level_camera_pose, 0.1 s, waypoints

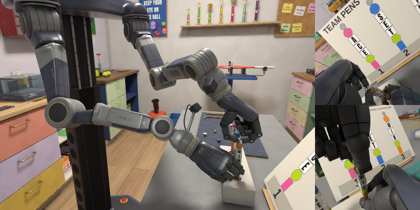R 217 334 492, 71 66 24, 43 -14 -89, 0, tips 16 36 124, 16 56 126, 7 45 64, -10 43 56, -22 42 51. L 217 254 498, 0 100 0, -97 0 25, 3, tips 19 -34 107, 18 -58 109, 6 -45 79, -10 -41 70, -22 -40 62. Base. Camera 412, 0 28 96, 100 2 0
R554584373571566524543486411000t500500500i500500500m500500500r500500500l500500500 L554563375500600500403500525003t500500500i500500500m500500500r500500500l500500500 B500500500

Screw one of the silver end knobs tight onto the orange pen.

R554583373570567524543486411000t500507498i501493498 L554563375500600500403500525000t499497500i500503499r500500499l500500499
